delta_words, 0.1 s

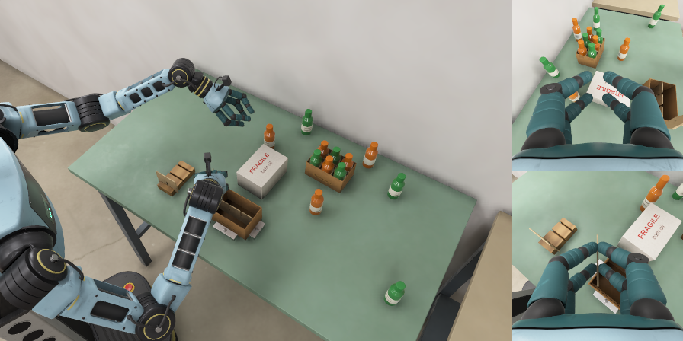R -142 980 675, -5 70 71, 100 0 6, 0, tips 19 -7 130, 19 7 130, -19 8 131, -19 -8 131. L -50 912 853, 78 57 -24, -29 0 -96, 14, tips 19 15 131, 19 -15 131, -19 -15 131, -19 15 131. Base. Camera 1141, -1 81 58, 100 2 0

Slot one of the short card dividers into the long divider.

R right 31 up 2 near 24 cw 11t500502500i500497499m500495498r500505498 L right 0 close 1t500500500i500500500m500500500r500500500 B500500500
